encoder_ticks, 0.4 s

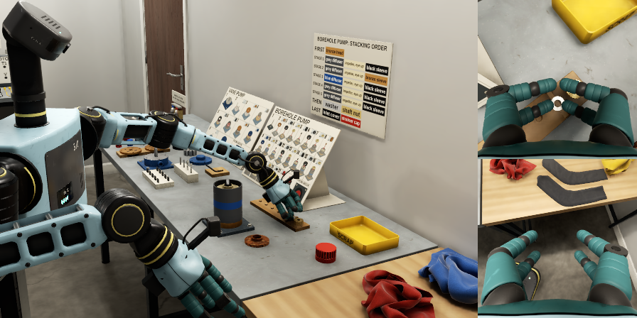R joints 83 96 -75 127 -93 57 -76, 476 -330 240, 60 22 -77, 34 -94 0, 56, tips 19 -36 131, 19 36 131, -19 36 131, -19 -36 131. L joints 69 62 -92 56 -72 29 -111, 632 516 29, 64 -4 -77, -7 -100 0, 3, tips 19 10 109, 19 -9 107, -19 -13 110, -19 14 110. Torso joints 699. Base. Camera 549 -1050 708, -6 95 -30, 100 7 0
2996,3142,1194,3496,987,2698,1183,56,19,-36,131,19,36,131,-19,36,131,-19,-36,131,2837,2753,1001,2681,1227,2379,788,3,19,10,109,19,-9,107,-19,-13,110,-19,14,110,699,0,0,2048

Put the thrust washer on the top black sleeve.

2996,3141,1194,3496,987,2698,1184,57,19,-37,131,19,37,131,-19,37,131,-19,-36,131,2844,2757,1000,2688,1220,2383,795,4,19,11,109,19,-11,109,-19,-7,107,-19,5,107,698,0,0,2048
